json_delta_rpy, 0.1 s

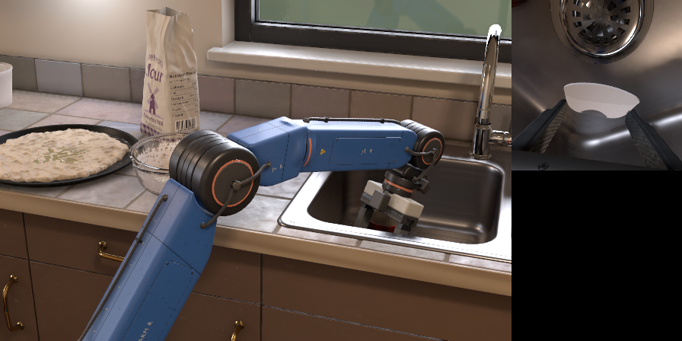R 840 -468 771, -32 27 -91, -64 -77 0, 93. Camera -533 -702 1558, 87 30 -39, 33 -94 0

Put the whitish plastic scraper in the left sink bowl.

{"arm": {"position": {"x": 0.4, "y": 0.1, "z": -0.1}, "grip": 0.86}}
